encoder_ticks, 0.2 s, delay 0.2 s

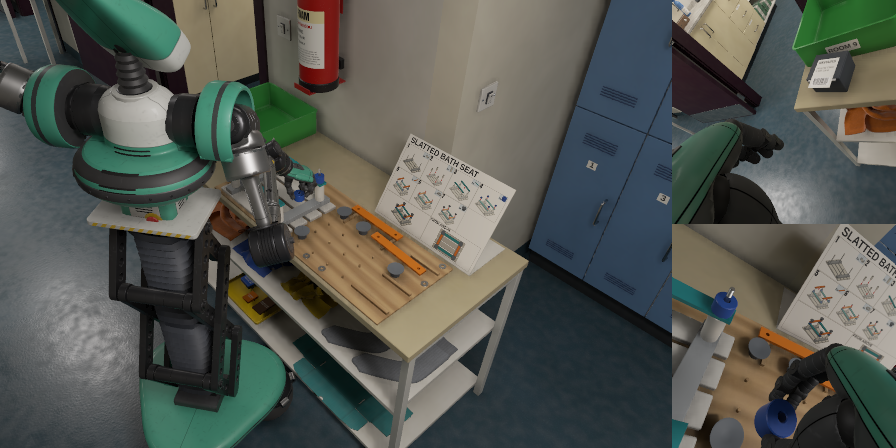R joints -30 21 -4 138 -17 -88 66, 294 -295 192, 2 3 -100, 63 -77 -1, 26, tips 15 25 124, 25 65 126, 6 66 125, -11 43 57, -22 42 51. L joints 23 123 -50 138 56 -24 58, 328 378 331, 0 0 -100, -100 -1 0, 96, tips 15 12 123, 21 -106 124, 4 -106 125, -13 -107 122, -28 -104 102. Torso joints 420. Base. Camera -1022 -634 1220, 75 13 -65, 18 -98 2
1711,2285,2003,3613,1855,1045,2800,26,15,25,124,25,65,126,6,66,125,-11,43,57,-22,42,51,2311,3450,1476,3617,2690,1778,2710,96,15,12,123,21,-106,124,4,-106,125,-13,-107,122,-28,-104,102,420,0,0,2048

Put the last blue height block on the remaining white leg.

1835,2276,1852,3587,1831,1009,2744,11,17,35,122,24,58,124,6,63,124,-11,43,56,-22,42,51,2312,3449,1474,3617,2686,1778,2712,96,15,12,123,21,-106,124,4,-106,125,-13,-107,122,-28,-104,102,421,0,0,2048
